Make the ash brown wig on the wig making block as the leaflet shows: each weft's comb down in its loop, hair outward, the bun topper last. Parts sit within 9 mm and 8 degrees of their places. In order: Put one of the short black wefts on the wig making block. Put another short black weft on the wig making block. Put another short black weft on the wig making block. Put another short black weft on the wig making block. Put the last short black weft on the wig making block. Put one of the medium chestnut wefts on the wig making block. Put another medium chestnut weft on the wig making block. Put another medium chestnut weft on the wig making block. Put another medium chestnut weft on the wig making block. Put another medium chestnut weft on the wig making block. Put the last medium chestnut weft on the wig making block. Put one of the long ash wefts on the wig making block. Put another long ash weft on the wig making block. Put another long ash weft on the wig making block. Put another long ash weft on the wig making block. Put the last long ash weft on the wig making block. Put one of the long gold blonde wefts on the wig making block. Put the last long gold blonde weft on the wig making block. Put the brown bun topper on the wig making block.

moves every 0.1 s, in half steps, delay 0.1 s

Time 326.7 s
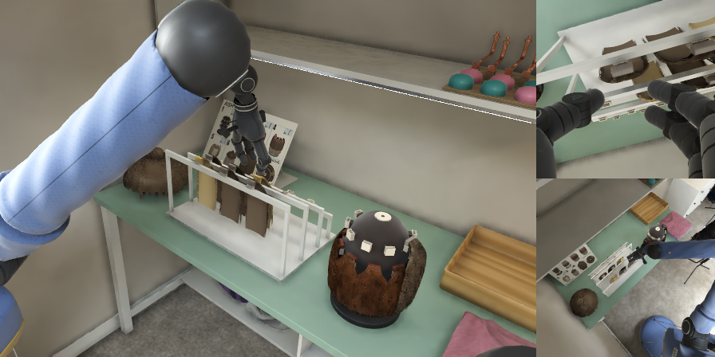C528 R497633515514596524444487582044t500466676i515532678m485532678e482531385

hold
R496512500t500503500i500497500m500497500
R496526500t500502500i500499500m500498500
R498536498t500505499i500497499m500496499
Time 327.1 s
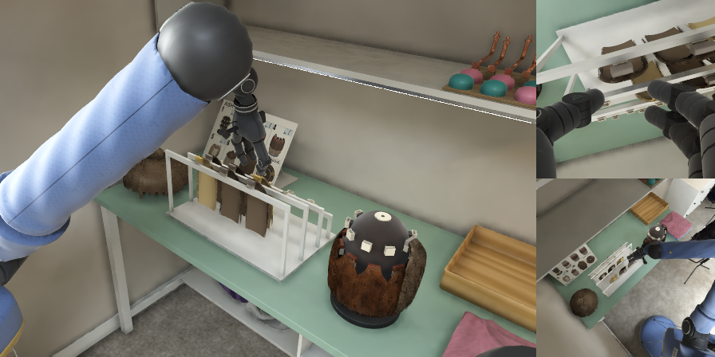C528 R497635515513596525444486582042t500467676i515531678m485531678e483532385

R498536498t500500501i500500501m500499500
R496532498t500503500i500498500m500498500
R497524496t500500501m500500501
R499516496500502500500t500503499m500498500
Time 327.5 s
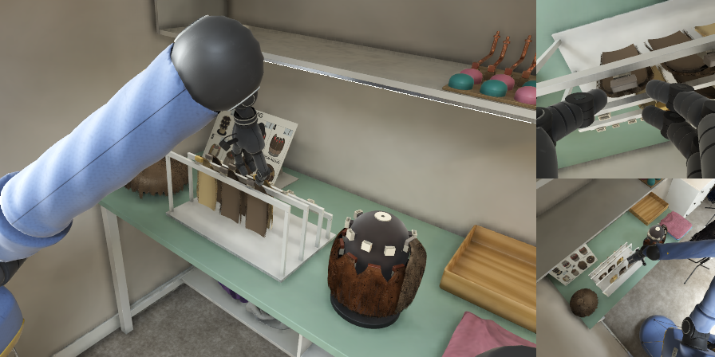C528 R497643515513596525444486582038t500469676i515530678m485529678e486536386

R496510498t500499500m500500501
R496504500
hold
Rt500499501
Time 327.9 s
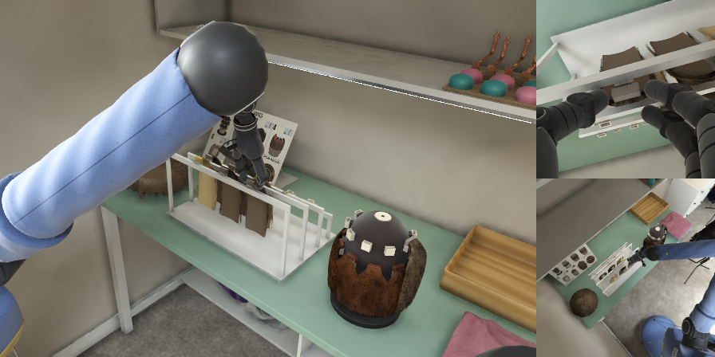C528 R497645515513596525445486582036t500470676i515529678m485529679e487537387

Rt500503500i500497500m500494499
Rt500504500i500491500m500493499
Rt500505500i500496500
Rt500504500i500496500m500495500
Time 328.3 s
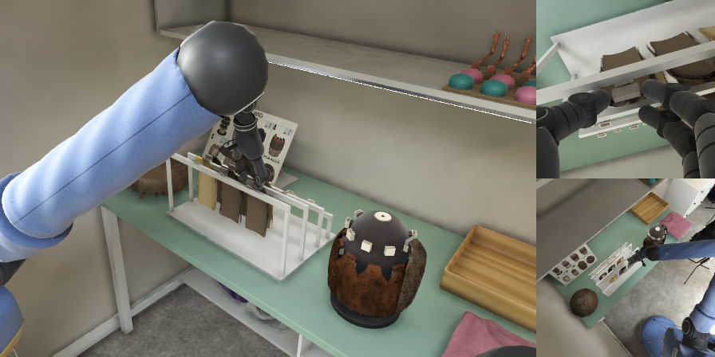C528 R497646515513596525445486582028t500474676i515524678m485524678e487537387

Rt500504500i500501500m500496500
Rt500499500m500501500
Rt500502499i500498499m500499499
Rt500505498i500495499m500497499
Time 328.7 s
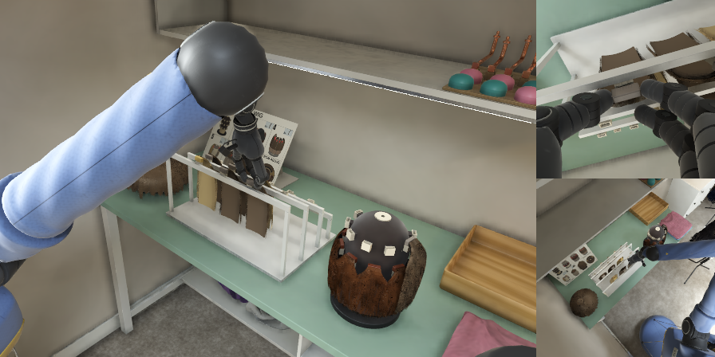C528 R497646515513596525445486582026t500475676i515524678m485522678e487537387

hold
Ri500495499
hold
Ri500494498
Rt500504499
